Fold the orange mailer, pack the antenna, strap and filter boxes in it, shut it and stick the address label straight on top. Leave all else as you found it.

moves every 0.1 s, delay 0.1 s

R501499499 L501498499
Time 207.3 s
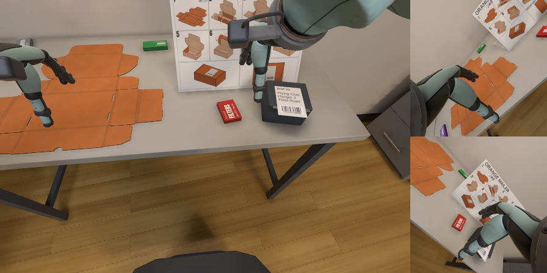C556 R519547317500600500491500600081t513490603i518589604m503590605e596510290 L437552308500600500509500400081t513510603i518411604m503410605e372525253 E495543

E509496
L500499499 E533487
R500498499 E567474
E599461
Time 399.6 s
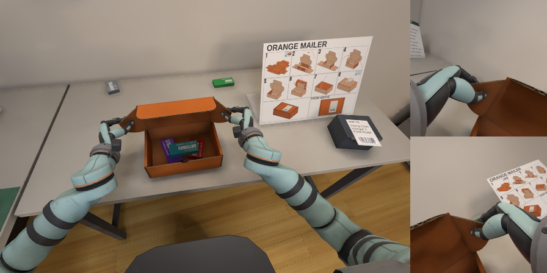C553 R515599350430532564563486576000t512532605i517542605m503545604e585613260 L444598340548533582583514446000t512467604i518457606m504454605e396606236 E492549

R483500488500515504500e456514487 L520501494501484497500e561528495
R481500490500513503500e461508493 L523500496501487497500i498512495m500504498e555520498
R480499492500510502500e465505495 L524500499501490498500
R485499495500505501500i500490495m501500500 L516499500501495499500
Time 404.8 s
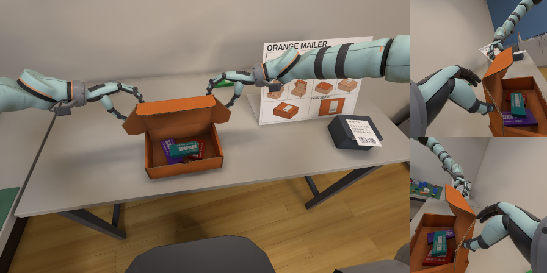C553 R508590354448581472419464546054t512506605i518573605m503573606e592530308 L449590344558581492440536429054t513494604i518427606m504428605e380532273 E492549

R491501492498501501500 L513501496499499499500
R489500492498502501500t501501499 L514500496499498498500
R488500492499504501500 L514500497499497498500
R488500493499505501500t501500500i500499500m500499500 L513500497499496498500
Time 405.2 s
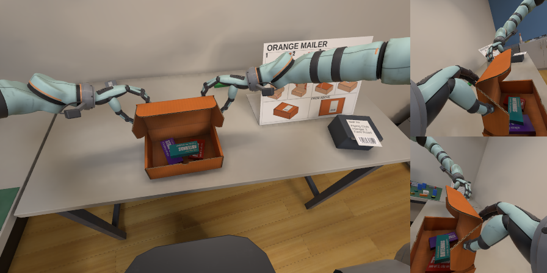C553 R504591352447580472420464548056t512504604i518573605m503573606e592531309 L454590343560580492442536427056t512496604i518427606m504428605e381533274 E492549

R491500493499504501500t501506500i500496500m500498499 L511500497500496498500
R494501493499503502500t501506501 L509501496501496499500t501497500
R497502493502502502500t501505501i500498500m500499500 L505502494502498499500t502496500
R500504491505500502500t501503500 L503505491505500500500
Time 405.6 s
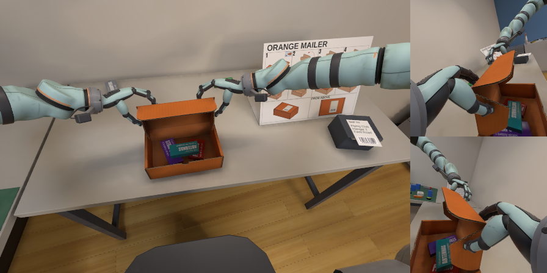C553 R501592349443578475424462553053t512505605i518570605m504571605e593533308 L458592342562579496447537424055t512495604i518427606m504428605e380535273 E492549

R502507489508499502500t501502500i500501500m500501500 L503507489508500501500
R502510487510499502500t500501500 L502509488510501501500t502497501
R502512487511499502500t500500501i500501500 L502511487511501501500t502497501
R502512487510499502500 L503512487510501501500
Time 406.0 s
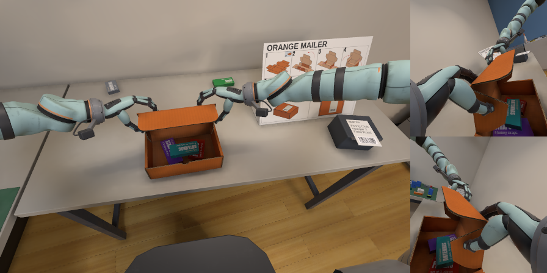C553 R501595346442580483424455547054t512505604i518572605m504572605e597538306 L458595338560580504445545430054t513494604i518427606m504428605e377540270 E492549

R502512488509499502500 L503512489509501501500t501497500
R502513489508500502500t501505500i500496500m500499500 L502512490508500501500t500497500
R502514490507500502500t501507499i500495500m500498500 L501513490508500501500
R503514491507500502500i500494500 L501514491507500501500
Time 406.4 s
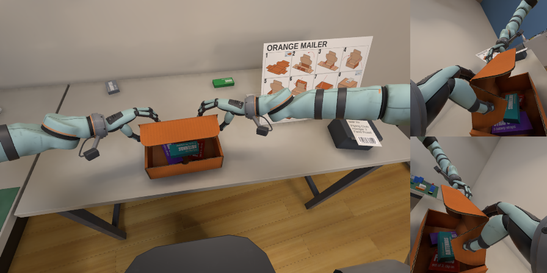C553 R502601341440580494425447540055t512505605i518573605m504571605e602547303 L459601334559580515444553436054t514494605i518427605m504428605e374550265 E492549

R503515492507500501500t500505500i500494500 L501514492506500501500t499498500
R502515493505500501500i500495500m500499500 L501513493506500501500
R501509496503500500500t499502500i500496500 L500508496
Rt499501500i500497500 Lt499498500
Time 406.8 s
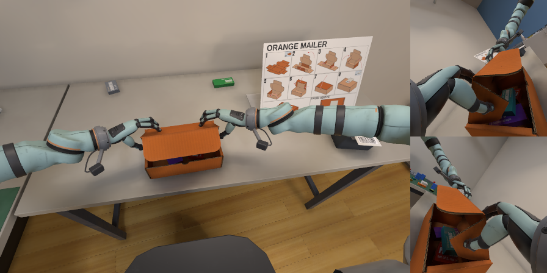C553 R503607339438579500426442536051t513507605i518571605m504570605e605557299 L459607331557579522443557441054t513494605i518427605m504428605e373559260 E492549

Rt499500500i500498500
Rm500501500
L501499499
Ri500498500
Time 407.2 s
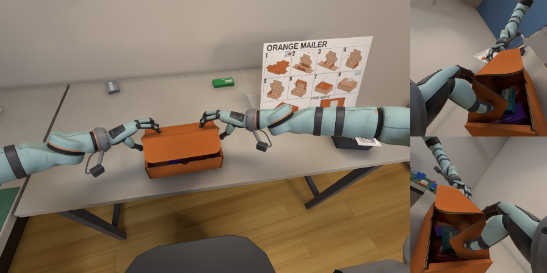C553 R503607339439579501426443535052t512506605i518572605m504570605e605557299 L459607331557579522443558442054t513494605i517427605m504428605e373560260 E492549

R501499500t501500500i500499500 L500499500501500501500
R507490502500504494500 L497499505503501503500t499499500
R513480505500508488500 L493501510506502504500
R513475503500510486500 L492505511506501501500t499499499
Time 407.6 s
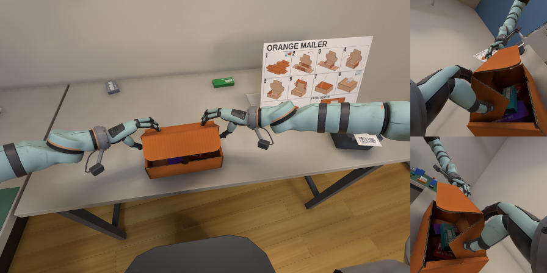C553 R505605340444583503424447538053t512505605i518571605m504570605e606554299 L458607333555580524441558444054t512493605i518426605m504428605e373560260 E492549

R510474499499511486500i500502500m500502500 L494509509505499496500i500502500
R505476492498512488500i500502500 L495511508505497493500
R501477487498513489500 L496510507504496493500t501500500
R498479484497514489500 L497508505503496494500i500503500
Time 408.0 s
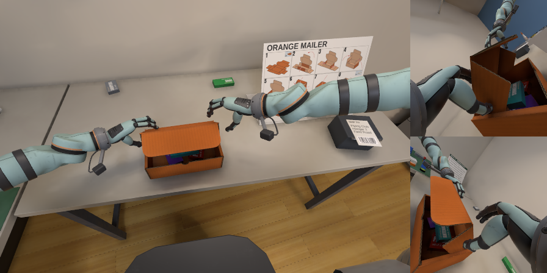C553 R509595338462592510424463553054t513505605i518572605m504572605e606532299 L455612337560574531445565448053t512493604i517426605m504428605e375568258 E492549

R495481484497515489500 L498506504503497494500
R487486485497515491500 L499505502502498496500i501503500
R478492487497515492500e466482519 L500505500t500501501
R469497490497516493500e452488526 L501506500
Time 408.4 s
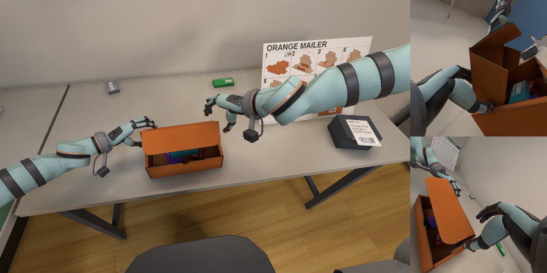C553 R506588332478597512433476571054t513506605i518573605m504572605e599519302 L454613339563569535452571448051t514491604i518426605m504428605e377577256 E492549

R463501492497517494500e442492527 L502507500t499504501i500504500
R461502492497517495500e437493523 Lt498507500i500506500
R461503492498517496500e433492516 Lt498509500
R461502492498517496500 Lt498512500i500507500
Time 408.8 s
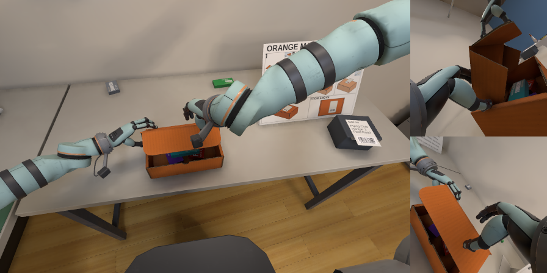C553 R490590329489599511452485586054t513506605i518573605m504572605e575515313 L454615340563569535452570448048t514487604i518424605m504428605e378578256 E492549

R463504491498516495500 L502504500t497513500i499507501
R477509491501512497500 Lt497515500i499508501
R495517492504507501500 Lt496516500
R503516496508504503500 Lt496518499i500508500
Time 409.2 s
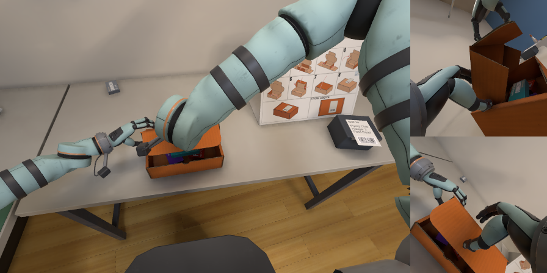C553 R478593325497599513470487595054t513506605i518573605m504572605e549513315 L455614340564569535453571448047t515487604i518426605m504428605e378578256 E492549

R504511499512502504500 Lt496519499i500508500
R502508499513501504500 Lt496520498
R501507500513501504500e487518502 Lt496520498
R500510504511501503500e494525505 Lt496521498i500504500
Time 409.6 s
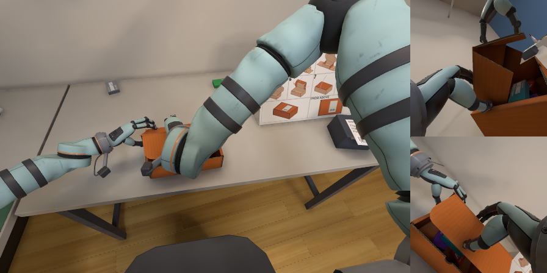C553 R478598325492595529474469592055t513505605i518573605m504572605e542518316 L454614340563569535452571448047t513488605i517430606m504428605e378578256 E492549

R499512508508501502500e501532507 Lt496522498i500503500
R499513512502501501500t500502500i500499501e509528507 Lt496523497i500502500
R499513515495501499500e512518505 Lt496524496i500501499
R499510514492500498500i500499500 Lt496525496i501500500
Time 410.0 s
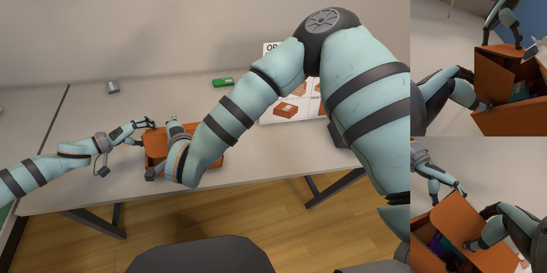C553 R477603329490593536477462590055t513505604i518573606m504572605e542529318 L454614340563569535452570448047t513489605i517431606m504428605e378577256 E492549

R499508510492500498500 Lt496525496i501499500
R500507505496500499500 Lt496523496i500497500
R501508499502500500500 Lt499513499i500503500m500501500
R501510496506500501500t500503500 Lt500503500i499506500m500502500
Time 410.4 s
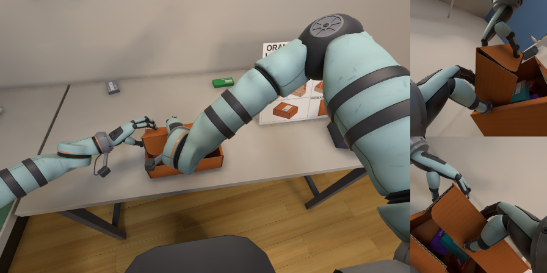C553 R477607332493596529476470593055t513505604i518573605m504573605e545531319 L455614340563569535452571448048t513490605i518430605m504428605e378577256 E492549

R501511496507500502500e497521501 Lt500502501
R502511495507499502500m500500501e501525501 Lt499506500i500494500m500499500
R503510495506499502500e503524501 Lt498510500
R503510495504500501500t500504500i500498500e501522500 Lt497514499
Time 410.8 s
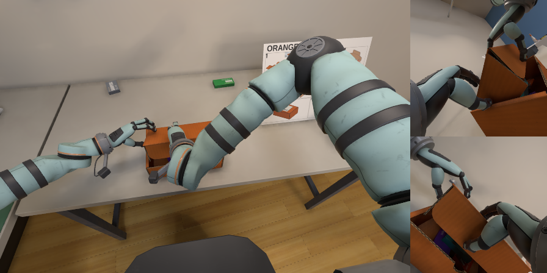C553 R478611330490592538477461589056t512505604i518574605m503574605e544539319 L454615340563569535452570448042t515485604i517432606m504429605e378578256 E492549

R502509495502500501500e502519500 Lt497515499i500498500
R501506497i500496500m500498500e503512500 Lt497517499
R501503499500500500500m500497500e501505500 Lt497517500
Lt497518500
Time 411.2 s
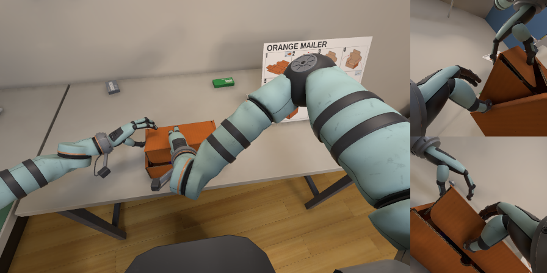C553 R478613328489590541477457587057t513505604i518575605m503575605e545546319 L454614340563569535452570448047t514487603i518427606m504428605e378578256 E492549

Rt500505501i500495501m500496500 Lt497518499
R501501500499500500500 L501504500t497519499
R502502499495500499500e506504500 L498499498500500501500t497520498
R503504498491500498500t500506500i500494500m500496500e512507501 L495493496500500502500t497521498
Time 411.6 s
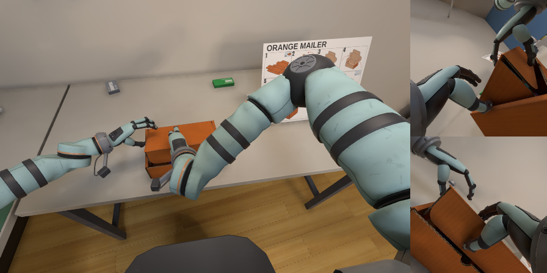C553 R478614328490591539477459588056t513505605i518574606m504574605e546547319 L454614339563569535452570448049t513490604i518428606m504428605e377577256 E492549

R504505497490500497500e511503501 L493488494500499503500t497520497
R503504496490500497500t500506500 L491486492500499503500t498512498
R502503494489500498500 L486482488498497505500t501493501
R503504493489500498500m500495499 L482481484496494507500t502487502
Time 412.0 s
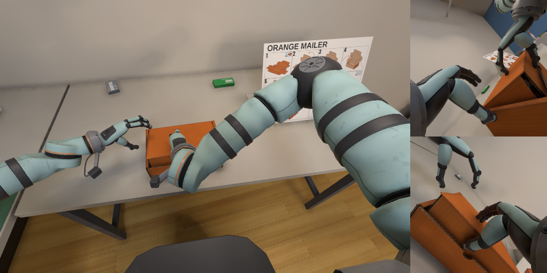C553 R479616326493596525476474593056t513505605i518572605m503575606e549547319 L449609335558573536449567445066t511506603i518428606m504428605e372569251 E492549

R503504494490500497500t500506499 L480480483495493509500
R502505495491500497500 L479480483494493509500
R502506495492500498500t500501499i499498500 L478480483494492509500
R502506495493500499500t500497500 L479481483494493508500
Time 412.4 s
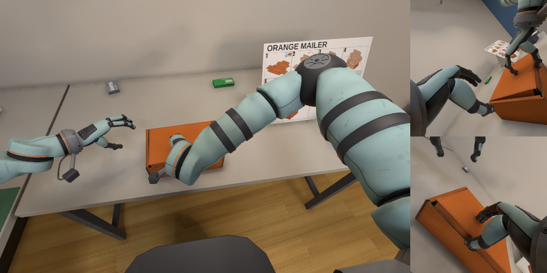C553 R479618324497599514475486596047t513511604i518571605m503571605e550546319 L440602329545582535448556436055t512495604i518428606m504428605e367556246 E492549

R502506496495500499500t500495501i500499500 L487488489496496505500
R501505497497500499500m500500501 L496495496
R501504498498500500500t500498500i500499500m500501501 L500498499500500501500
R501504499i500499500m500503501
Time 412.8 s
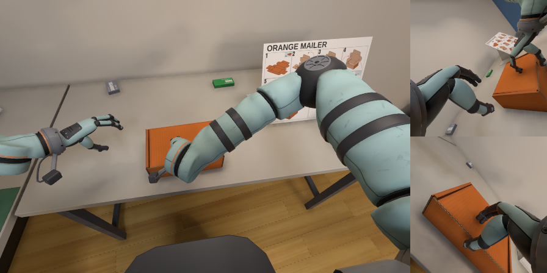C553 R479620323498600508475492596052t513506605i517572605m503569605e550547319 L435598326538586534448550430055t512495604i518428606m504428605e365543243 E492549

hold
R501505499i501499500m500504501
Ri501499500
Rm500504501
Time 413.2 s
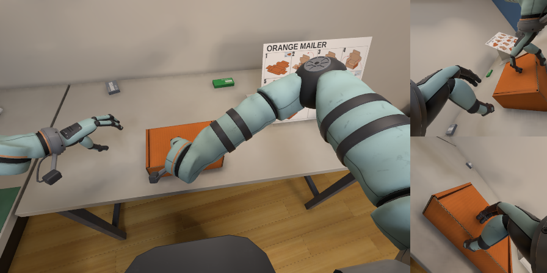C553 R479620323497600509475491596052t513506604i517572605m503570604e550547320 L435598326538586534448550431055t512495604i518428606m504428605e365543243 E492549

Rm500505501
Rm500505502
hold
R501504500498500499500i501499501m500506502
hold
Rm500507502
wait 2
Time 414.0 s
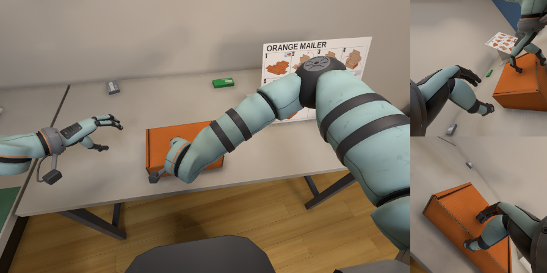C553 R479620323498600509475491596053t513506604i517573606m503571605e550547320 L435598326538586534448550431055t512495604i518428606m504428605e365543243 E492549

Rm500507502 L501500501
Ri501498500m500508502
L501499501
L501499501
Ri501498500m500509502
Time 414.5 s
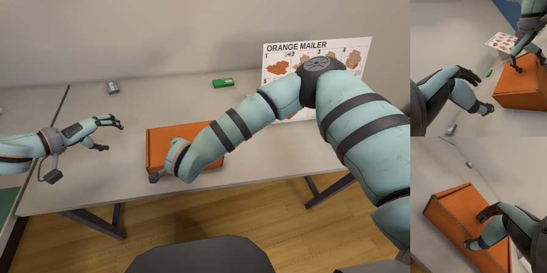C553 R479620323498600509475491596053t513506604i518573606m504571605e550547320 L435598326538586534448550431055t512495604i518428606m504428605e365544244 E492549

hold
R501500500499500500500
R503489499501499501500m500510502e502491501
R507479500504499502500i500500499e506485501
R513474499506498502500i499501500m500497499e514483501
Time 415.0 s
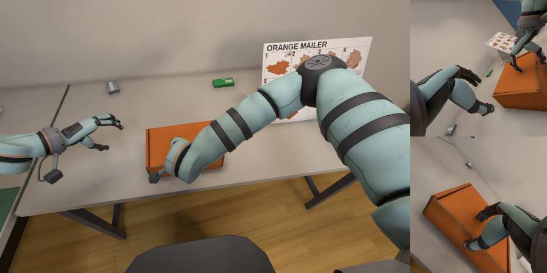C553 R480618323498600509475490596056t513506604i519571606m503578607e551545319 L435598326538586534448550431055t512495604i518428606m504428605e365543243 E492549

R521474500507495503500m500494499e525483500
R530478504509492504500m500493499
R536480507511490504500m500496499
R539481508511490504500
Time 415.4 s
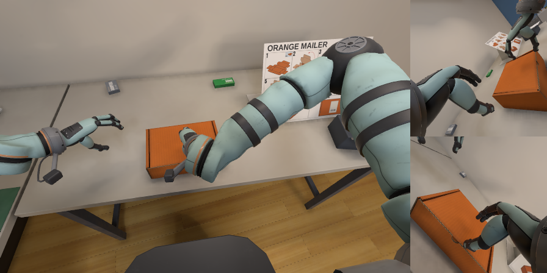C553 R488608324492598520469478592055t513506604i518572606m504575606e562538319 L435598326538586534448550431055t512495604i518428606m504428605e365543243 E492549

R539481508511489504500e556485485
R539481508511489504500e555483479
R531485505508492503500e546489479
R516492502504496502500e522494488
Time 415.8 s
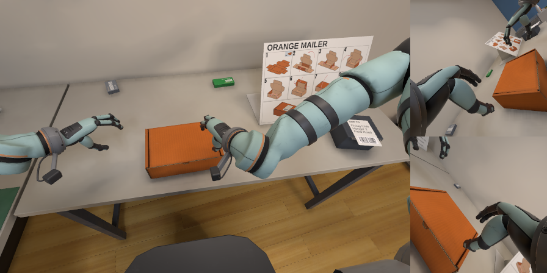C553 R504600328481592534456461581054t513506604i518572606m504573605e586532312 L435598326538586534448550431055t512495604i518428606m504428605e365543242 E492549

hold
hold
hold
hold
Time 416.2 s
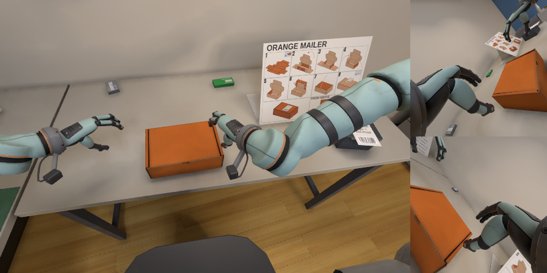C553 R508598329478591536454458578054t513506604i518572606m504573605e592531309 L435598326538586534448550431055t512495604i518428606m504428605e365543243 E492549

hold
R502498498
hold
hold
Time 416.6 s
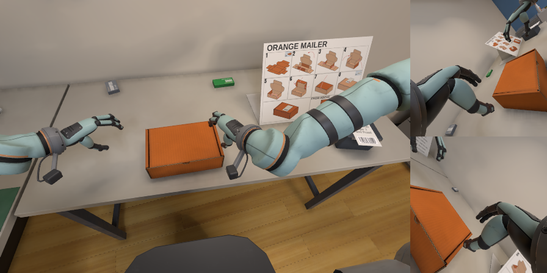C553 R508598329478591536454458578054t513506604i518572606m504573605e591531309 L435598326538586534448550431055t512495604i518428606m504428605e365543243 E492549

hold
R516482504 L495482500503499499500
R530466509499501499500e531462471 L489466501505499498500
R532464507498501499500e514436469 L489463500506499498500
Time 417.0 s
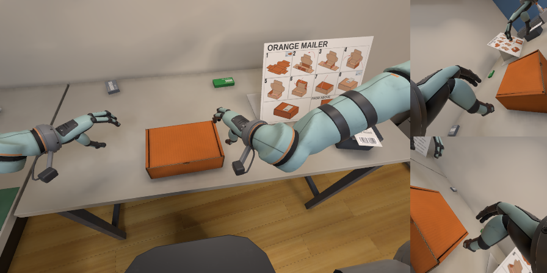C553 R515591331479591536454459579054t513506604i518572606m504573605e599523302 L433591326539584537450553432055t512495604i518428606m504428605e364540239 E492549

R529468506498501499500e498430469 L491467500506499498500
R528468508e509451463 L489470501505498498500
R531464511498502498500e531480454 L487466503506498498500
R535460511497502498500e540498449 L488461503507499498500
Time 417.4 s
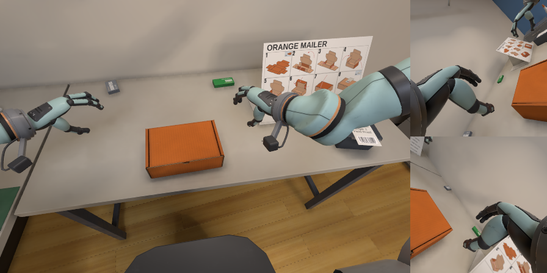C553 R528577335481592534455461580054t513506604i518572606m504573605e606503286 L428577328540580545453560436055t512495604i518428606m504428605e364535233 E492549

R538459510e538508449 L489460503507499497500
R538459510499501499500e532516455 L488459502507498497500
R536459511498501498500e526522464 L486459502507498498500
R530464509498501498500e518520475 L488465502506499498500
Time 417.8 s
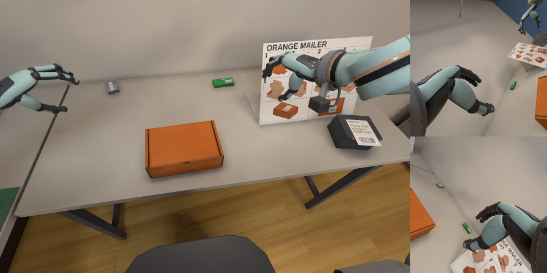C553 R541561339482593532456464582054t513506604i518572606m504573605e617507270 L422561329542574553456567440055t512495604i518428606m504428605e363531229 E492549

R517480504 L493481502504499498500
R505494501
L499499500
hold
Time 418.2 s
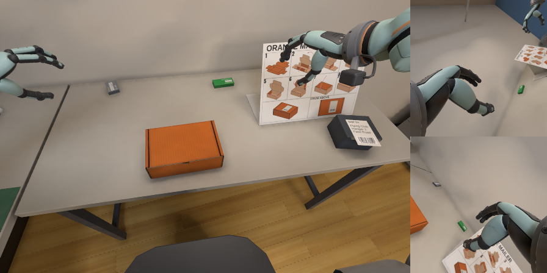C553 R547554342484594530456466583054t513506604i518572606m504573605e622512263 L420555330542571557458571443055t512495604i518428606m504428605e364529227 E492549

hold
hold
R501499497 L501498497
R500499497 L501498496
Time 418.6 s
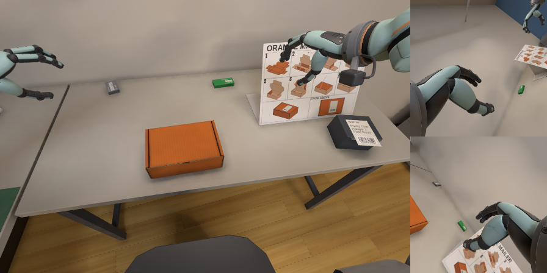C553 R547555341484594530456466583054t513506604i518572606m504573605e622512263 L420555330542571557458571443055t512495604i518428606m504428605e364529226 E492549

L500499497
hold
hold
hold
B500498498
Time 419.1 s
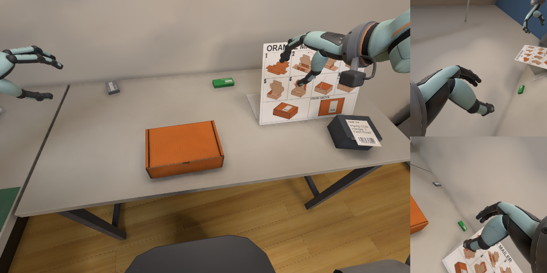C553 R547555341484594530456466583054t513506604i518572606m504573605e623513263 L420555330542571557458571443055t512495604i518428606m504428605e364528226 E492549

B501490489
B501478477
B502465465
B502455454
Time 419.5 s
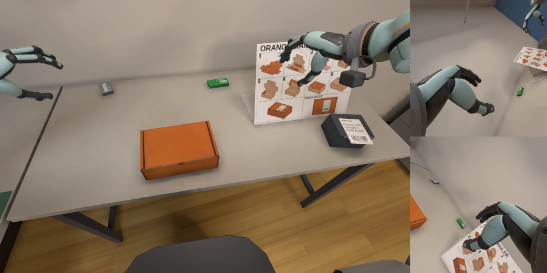C553 R548554341485594531455466583054t513506604i518572606m504573605e626513263 L420555330543570557459571443055t512495604i518428606m504428605e367528227 E492549

B502447445
B501441439
B501437435
B501436434
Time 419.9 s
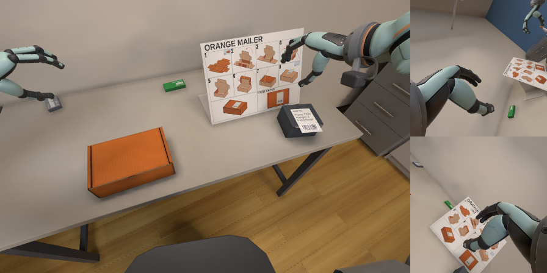C553 R548555341484594530456466583054t513506604i518572606m504573605e623513261 L420555329542571557458571443055t512495604i518428606m504428605e364528225 E492549

B501438436
B501442440
B502449446
B502458456
